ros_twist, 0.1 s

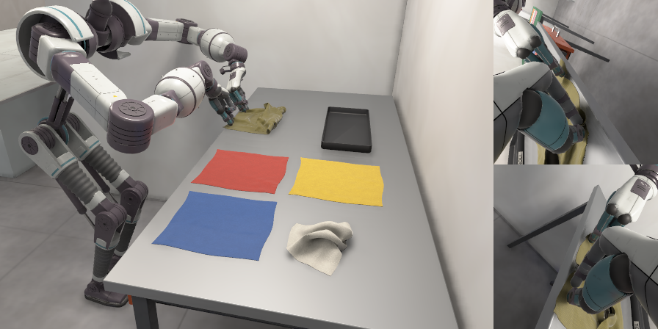R 578 109 880, 45 0 -89, 2 100 1, 0, tips 21 48 153, 24 72 154, 8 54 93. L 596 272 880, 49 -7 -87, 14 99 -1, 0, tips 22 -46 152, 25 -65 152, 9 -56 79. Base. Camera 1013 -1356 1435, -22 87 -44, 97 24 0

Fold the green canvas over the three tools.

right_twist: {linear: {x: -0.001, y: -0.017, z: 0.007}, angular: {x: -0.03, y: 0.15, z: 0.00}}
right_gripper: {position: 0.005}
right_thumb: {thumb_x: 0.000, thumb_y: -0.024, thumb_z: -0.001}
right_index: {index_x: -0.003, index_y: 0.020, index_z: -0.004}
right_middle: {middle_x: 0.000, middle_y: 0.000, middle_z: 0.000}
left_twist: {linear: {x: 0.000, y: 0.000, z: 0.000}, angular: {x: 0.00, y: 0.00, z: 0.00}}
left_gripper: {position: 0.000}
left_thumb: {thumb_x: 0.000, thumb_y: 0.000, thumb_z: 0.000}
left_index: {index_x: 0.000, index_y: 0.000, index_z: 0.000}
left_middle: {middle_x: 0.000, middle_y: 0.000, middle_z: 0.000}
cmd_vel: {linear: {x: 0.000, y: 0.000}, angular: {z: 0.00}}
